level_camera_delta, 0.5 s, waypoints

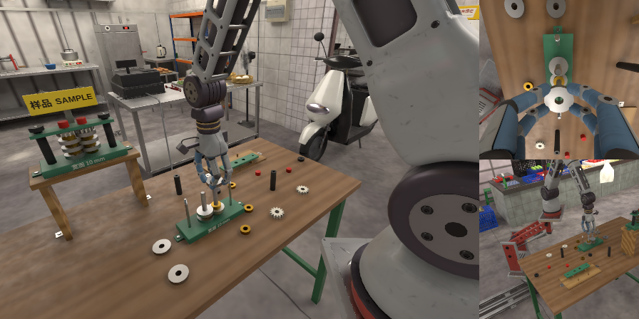R -80 372 555, 1 100 0, -64 0 77, 24, tips 19 -20 146, 18 20 146, -18 23 146, -18 -24 146. Base. Camera 516, -1 49 87, 100 2 0

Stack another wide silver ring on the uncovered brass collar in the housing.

R499523499500500500485t499514494i500478491m500474490r500526490
